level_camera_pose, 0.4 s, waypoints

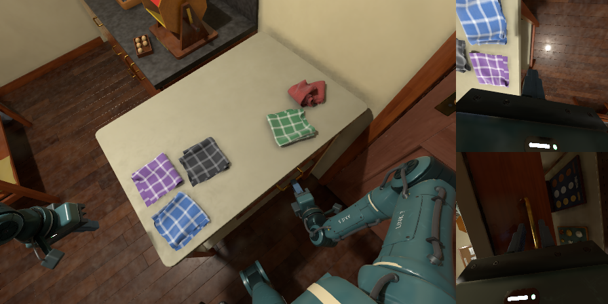R 176 779 228, -18 48 86, 30 86 -42, 27. L -405 548 67, 14 99 9, -87 17 -46, 0. Base. Camera 1505, -8 90 43, 100 9 0
R544695307482548586530586458027 L399637267514599509413517454000 B500500500

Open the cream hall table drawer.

R543698313482548586531586458027
